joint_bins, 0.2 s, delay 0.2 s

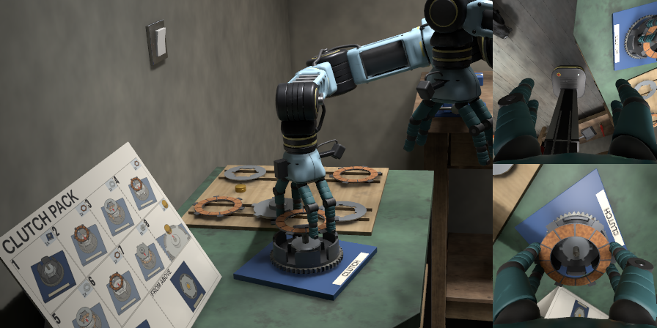R joints 60 59 -60 96 -104 95 139, 492 -320 96, 0 0 -100, 29 96 0, 94, tips 19 -55 132, 19 56 132, -19 56 132, -19 -56 132. L joints 99 2 -81 84 -82 100 -6, 405 -77 250, 0 0 -100, 0 -100 0, 112, tips 19 66 131, 19 -66 131, -19 -66 131, -19 66 131. Torso joints 738. Base. Camera 1408 483 628, -66 -68 -33, -70 71 -8

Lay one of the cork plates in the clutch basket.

125 125 126 124 125 123 126 182 128 128 128 128 128 128 128 128 128 128 128 128 128 128 128 128 128 128 128 255 128 128 128 128 128 128 128 128 128 128 128 128 128 128 128 128
